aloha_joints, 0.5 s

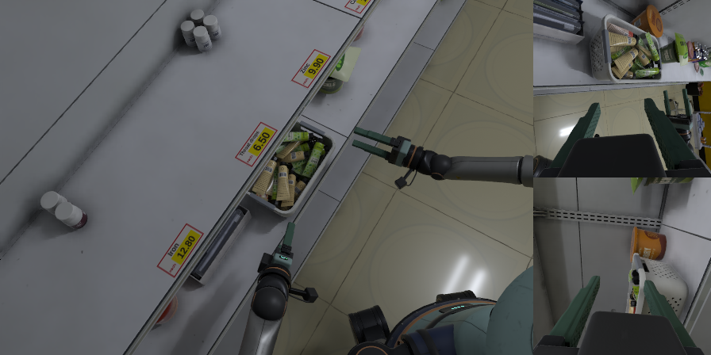R joints 84 15 -120 71 -77 -31 -96, 631 78 142, 62 79 0, -1 0 -100, 60. L joints 60 118 -60 141 -89 32 -95, 376 333 212, 72 -26 -64, 47 -49 73, 60. Torso joints 180. Camera 69 323 1237, 42 2 -91, -20 -97 -11
[1.051, 2.052, -1.045, 2.466, -1.547, 0.558, -1.663, 0.75, 1.472, 0.264, -2.089, 1.239, -1.349, -0.548, -1.676, 0.75, 0.180]

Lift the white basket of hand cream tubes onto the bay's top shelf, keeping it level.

[1.058, 2.054, -1.023, 2.462, -1.516, 0.578, -1.675, 0.75, 1.487, 0.270, -2.087, 1.254, -1.332, -0.540, -1.687, 0.75, 0.137]
